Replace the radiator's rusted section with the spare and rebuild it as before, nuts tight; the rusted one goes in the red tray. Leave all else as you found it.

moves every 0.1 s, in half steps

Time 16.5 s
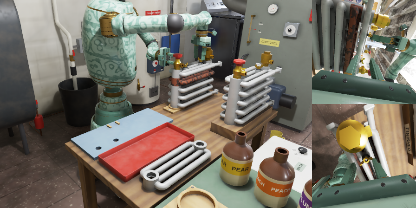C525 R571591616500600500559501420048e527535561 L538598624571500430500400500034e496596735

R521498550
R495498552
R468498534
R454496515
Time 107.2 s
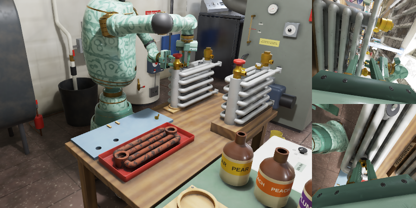C525 R546594588500600500600500491016e512532524 L539602626571501430501400500034e492597736

hold
hold
R501504502500544500500
R501504502500590500500
R501504502500608500500
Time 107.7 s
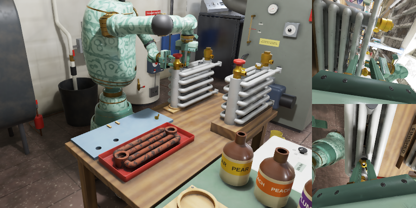C525 R546594588500600500587500450016e512533524 L539602626571501430501400500034e492597736

R501504502500610500500
R501504502499610498500
R501504502499610498500
R503504500499610498500
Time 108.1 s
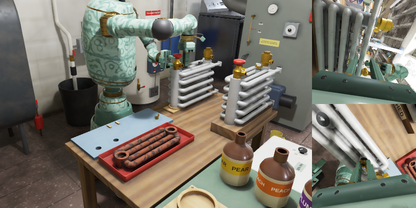C525 R546594588500600500521500402016e512538524 L539602626571501430501400500034e492597736

R502502499499610498500
R502498499499610498500
R502492499499608498500
R502492499499608498500
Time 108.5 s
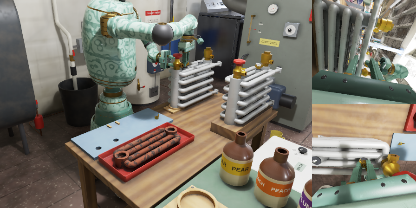C525 R546594588500600500442500418016e512543523 L539603626571501430501400500034e492597736

R500492500499602498500
R500492500499564498500
R500492500499524498500
hold
